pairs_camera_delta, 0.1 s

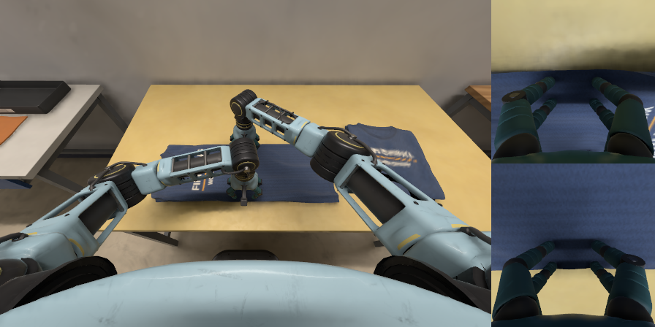R -4 -66 691, 0 54 84, -100 0 0, 52, tips 18 -34 131, 19 34 131, -19 35 132, -19 -34 131. L -4 100 587, 0 54 84, -100 -2 1, 52, tips 18 34 131, 19 -34 131, -19 -34 131, -19 34 131. Base. Head 0 57. Camera 571, 0 -54 -84

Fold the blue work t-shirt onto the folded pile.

R: position x=+1 y=+2 z=+1 rotation rx=+0.0 ry=-0.1 rz=-0.2 grip=+1 thumb thumb_x=+0 thumb_y=+1 thumb_z=+0 middle middle_x=+0 middle_y=+0 middle_z=+0 ring ring_x=+0 ring_y=+0 ring_z=+0 | L: position x=+0 y=+3 z=+4 grip=+1 thumb thumb_x=+0 thumb_y=+0 thumb_z=+0 index index_x=+0 index_y=+0 index_z=+0 middle middle_x=+0 middle_y=-1 middle_z=+0 ring ring_x=+0 ring_y=+0 ring_z=+0 | base forward=+0 left=+0 turn_left=+0.0 | head pan=-0.1 tilt=+0.0
